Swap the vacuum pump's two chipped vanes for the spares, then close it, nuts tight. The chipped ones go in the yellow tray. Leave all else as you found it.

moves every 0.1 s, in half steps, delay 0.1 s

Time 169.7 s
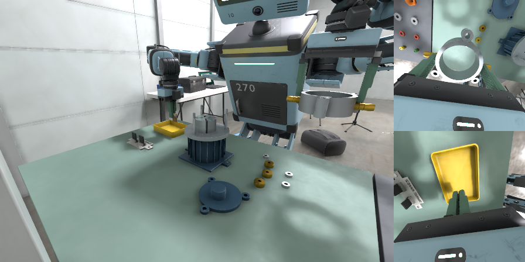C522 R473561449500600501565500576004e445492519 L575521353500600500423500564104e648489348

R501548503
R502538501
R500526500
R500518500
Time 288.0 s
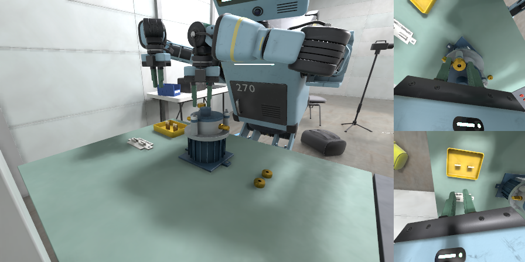C522 R460524447500600500592500461018e447481522 L505538404500600500599500512037e569496363

L500500500502394501500
L500500500500396500500
L500502500501396498500
L500500500501394498500e500494500
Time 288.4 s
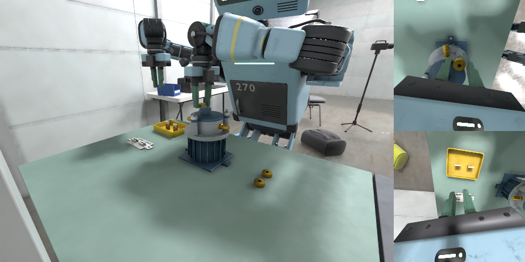C522 R460524447500600500592500461018e447481522 L505538404500600500569500572037e569495363

L500498500500394500500
L500498500500396500500
L500500500502396501500
L500502500502394501500e503490499
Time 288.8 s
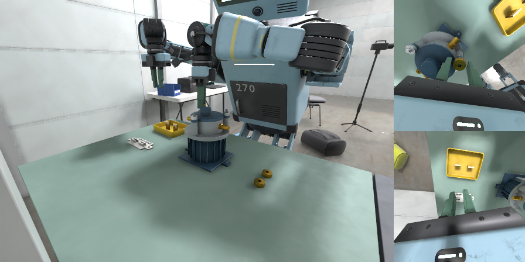C522 R460524447500600500592500461018e447481522 L505538404500600500498500600037e569494363

L500500500502394501500
L500498500501396498500
L500502500501396498500
L500500500500394500500
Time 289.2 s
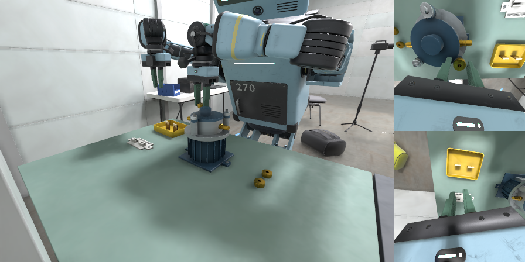C522 R460524447500600500592500461018e447481522 L505538404501600500428501570037e569493363

L500500500502394501500e503488499
L500500500502396501500
L500500500500396500500
L500500500500400500500
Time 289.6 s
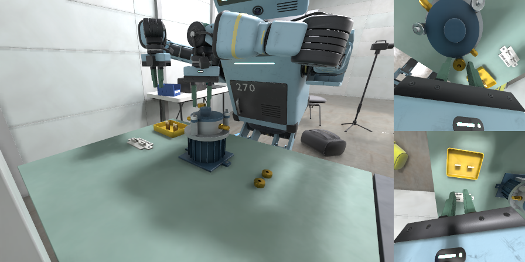C522 R460524447500600500592500461018e447481522 L505538404500600500400500498037e570491363

L500500500500424500500
L500500500502456501479
L500500500500492500500
L500500500500524500500
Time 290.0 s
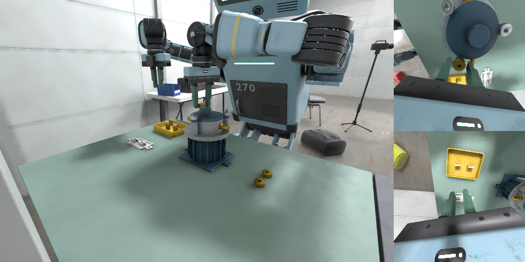C522 R460524447500600500592500461018e447481522 L505538404500600500412500453028e570491363

L500500500500562500500e500498500
L500500500500592500500
L500500500500606500500
L500500500499608502500
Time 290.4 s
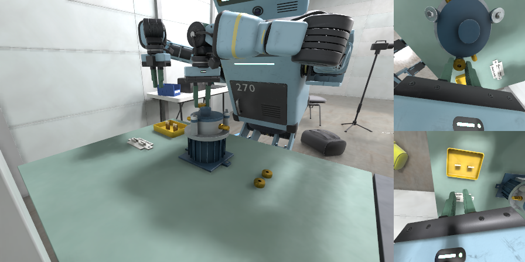C522 R460524447500600500592500461018e447481522 L505538404500600500401500513028e570492363

L500500500499608502500e497504501
L500500500499608502500
L500500500499608502500
L500500500497608501500e500504500
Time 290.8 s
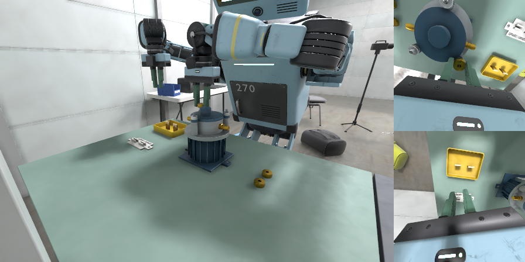C522 R460524447500600500592500461018e447481522 L505538404500600500433500574028e569493363

L500500500498608499500
L500500500498610499500
L500500500498608499500e500502500
L500500500499608502500
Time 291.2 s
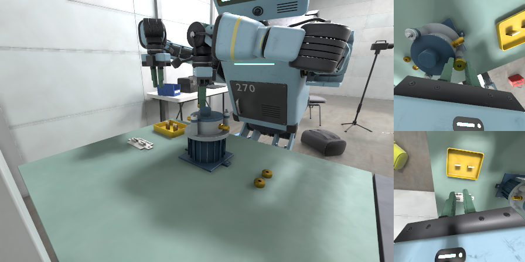C522 R460524447500600500592500461018e447481522 L505538404500600500517500599027e569494363

L500500500499608502500
L500500500497608501500e500502500
L500500500497608501500
L500500500497608501500
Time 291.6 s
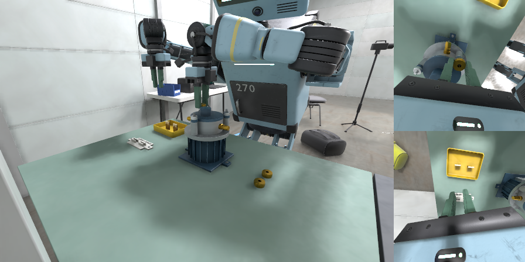C522 R460524447500600500592500461018e447481522 L505538404500600500583500556027e569495363

L500500500499608502500e500500500
L500500500499608502500
L500500500499608502500
L500500500499608502500e504502497
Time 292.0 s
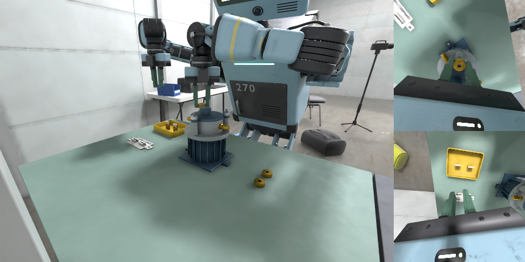C522 R460524447500600500592500461018e447481522 L505538404501600500599499489027e569496363

L500500500499608502500
L500500500499610502500
L498500499499610502500
L498500499499608502500e504498497
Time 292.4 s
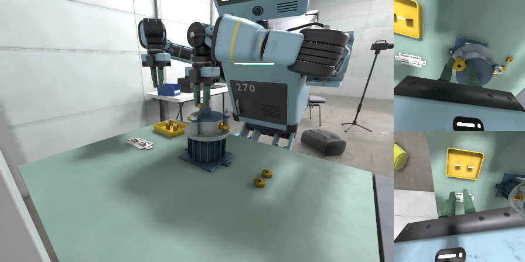C522 R460524447500600500592500461018e447481522 L505538404500600500553500415027e569497363

L498500499499608502500
L500500500500478500500
hold
hold
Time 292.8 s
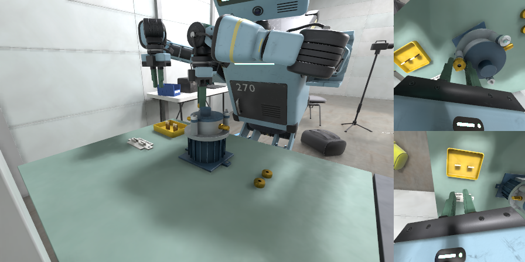C522 R460524447500600500592500461018e447481522 L505538404500600500540500408028e569497363

hold
hold
L500500500500508500500
L500500500500518500500
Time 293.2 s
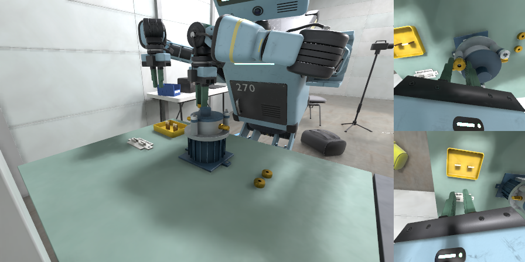C522 R460524447500600500592500461018e447481522 L505538404500600500540500409027e569497363

L500500500500526500500
L500500500500528500500
L500500500500520500500
hold
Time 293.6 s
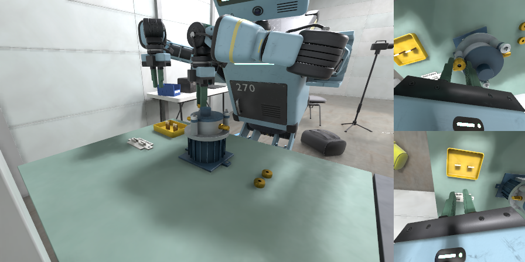C522 R460524447500600500592500461018e447481522 L505538404500600500528500404028e569497363

hold
L500500500500504500510
hold
hold
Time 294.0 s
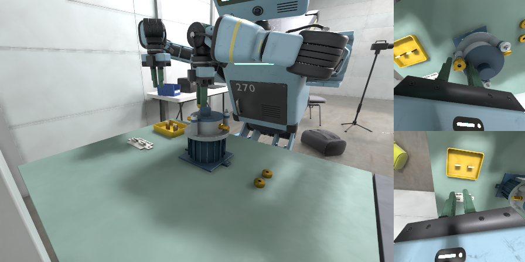C522 R460524447500600500592500461018e447481522 L505538404500600500527500404038e569497363

hold
L500498500
L502490501e503484499
L503478499500498500500e505468498
L509464491500490500500e512458495
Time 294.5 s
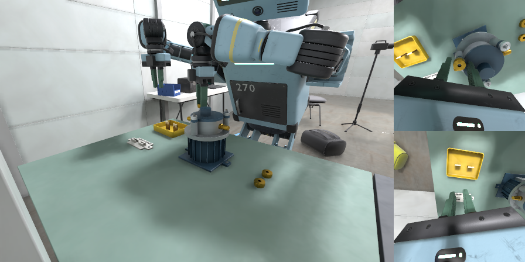C522 R460524447500600500592500461018e447481522 L505537404500600500526500404038e569494363

L521456481501478498500
L541466462500452500500
L563486442500430500500
L575496430500416500500e581496449
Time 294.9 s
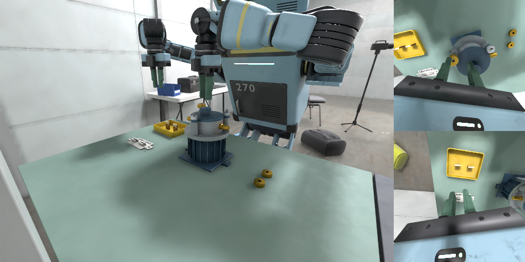C522 R460524447500600500592500461018e447481522 L512530398500600500550500414038e578489357

L579500428503412499500e589496453
L578502429503410499500e598498455
L578502429501410498500
L577502427501410498500
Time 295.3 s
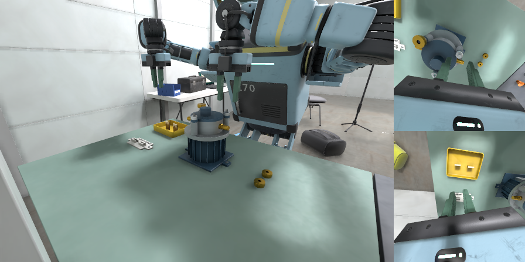C522 R460524447500600500592500461018e447481522 L531530381500600501596500471038e599489347

L576504428500410500500
L571514435500410500500
L562526444501408498500e581506491
L547544454501408498500
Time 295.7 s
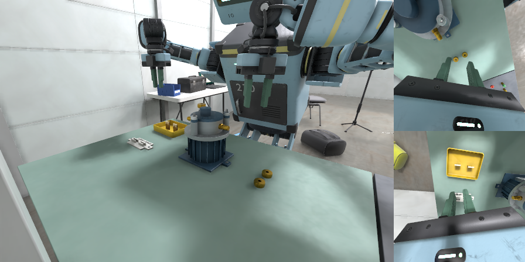C522 R460524447500600500592500461018e447481522 L545532368499600501596500529038e619491344

L535560466500410500500
L521580479501410498500
L511592487502412501500
L505596494502418501500
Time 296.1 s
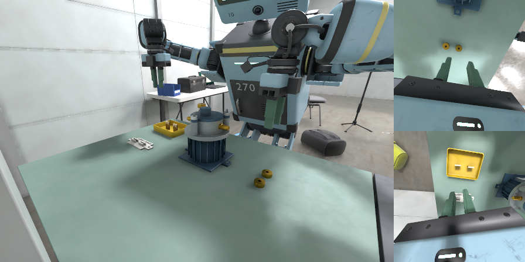C522 R460524447500600500592500461018e447481522 L552546362500600500556500583038e626498343

L502592496500426500500
L500578500500448500500
L500564500500470500500
L500546500500486500500
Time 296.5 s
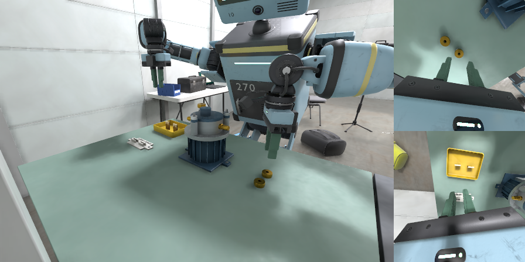C522 R460524447500600500592500461018e447481522 L553566361500600500511500599038e627507344

L500530500
L500514500
hold
hold
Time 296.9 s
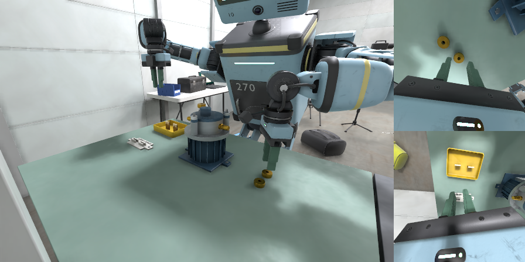C522 R460524447500600500592500461018e447480522 L553570361500600500510500600038e627509344

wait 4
L500510500
L501520498
L501528498
L498532499
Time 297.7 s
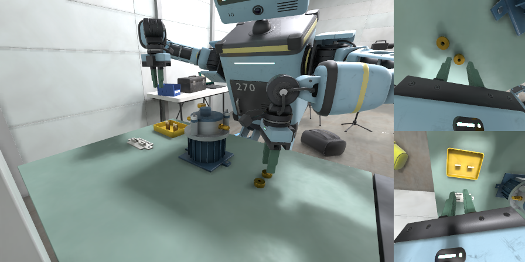C522 R460524447500600500592500461018e447481522 L553574361500600500509500600038e627511344

L498530499
L500522500
L500510500
hold
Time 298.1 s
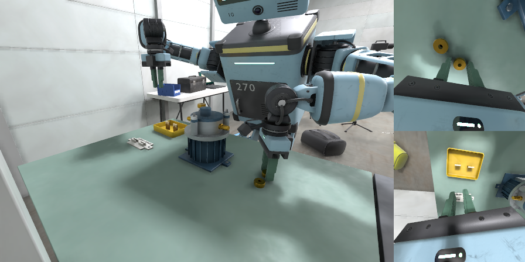C522 R460524447500600500592500461018e447481522 L553579361500600500510500600038e627513344

hold
L500500500500500500484
hold
hold
hold
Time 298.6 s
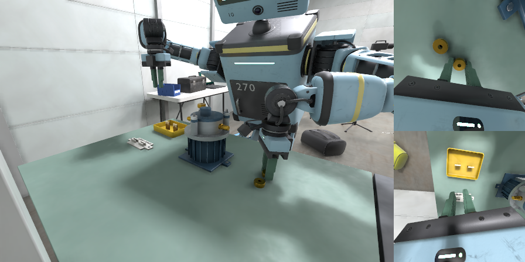C522 R460524447500600500592500461018e447481522 L553579361500600500510500600028e627513344

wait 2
L500490500
L500474500
L500450500
L502428501500496500500e503462495
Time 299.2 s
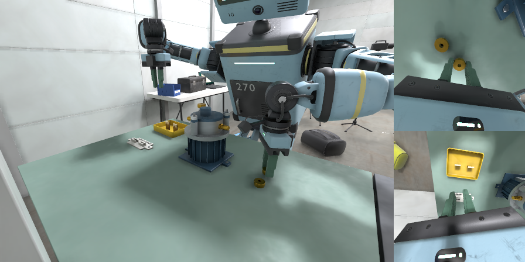C522 R460524447500600500592500461018e447481522 L552571361500600500509500600028e627511344

L501408503500482500500
L499398502500468500500
L496394503500452500500
L494396504503440499500
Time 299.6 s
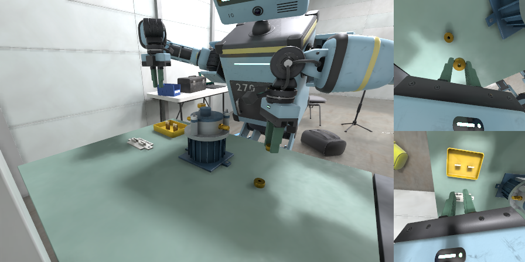C522 R460524447500600500592500461018e447481522 L552549362499600500481500598028e627501343

L486404506503436499500e482450500
L478416509500434500500
L460434513500434500500
L444450519500434500500
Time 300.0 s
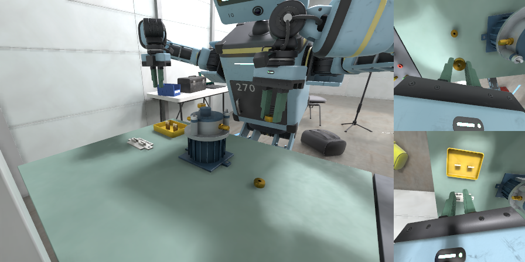C522 R460524447500600500592500461018e447481522 L545533364500600500437500577028e620492344

L426468523501434498500
L411482527502434501500
L402492531502434501500e403480523
L397496531499434502500e403480532
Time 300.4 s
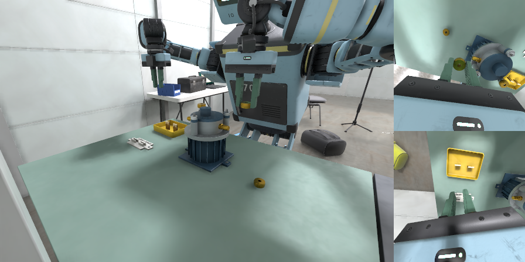C522 R460524447500600500592500461018e447481522 L526529370501600500407501538028e601487347

L397498531499434502500e402486538
L398500529499436502500e409490544
L408500528499442502500e417492546
L421504523501450503500e429496543
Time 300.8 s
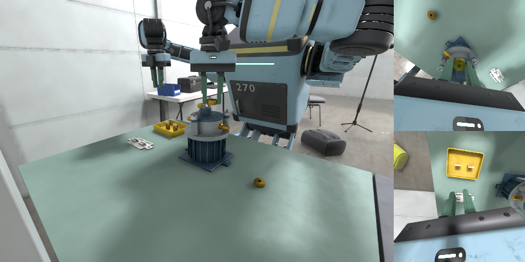C522 R460524447500600500592500461018e447481522 L507529375501600499400501498028e581484357

L447512516501466503500e456498530
L471522508500482500500e477508515
L488522501500492500500
L496520500
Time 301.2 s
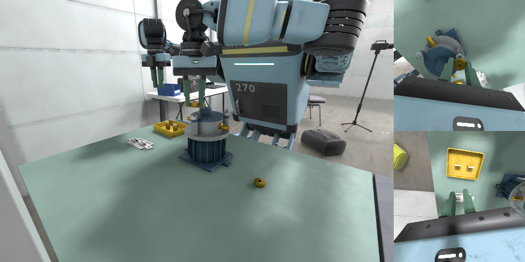C522 R460524447500600500592500461018e447481522 L499532377500600500402500481028e574485361

L498514499
hold
L500500500
hold
hold
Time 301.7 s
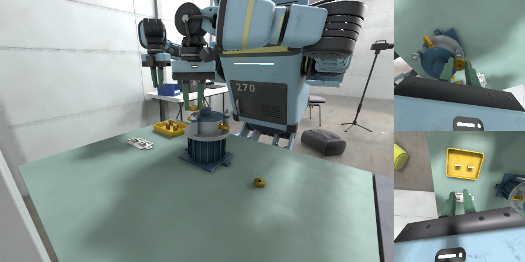C522 R460524447500600500592500461018e447481522 L499534377500600500402500481028e574486361

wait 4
L501502498
L501504498
L503506499
L503506499
L501506498500490500500
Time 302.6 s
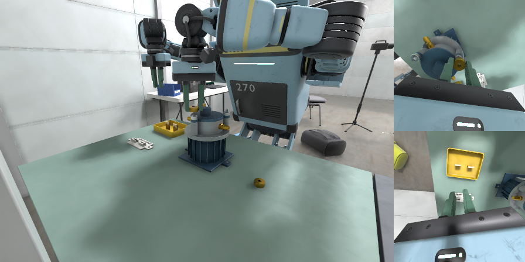C522 R460524447500600500592500461018e447481522 L500535377500600500402500480028e574487360

L500504500500474500500
L500504500500464500500
L502506501500462500500
L502506501500462500500
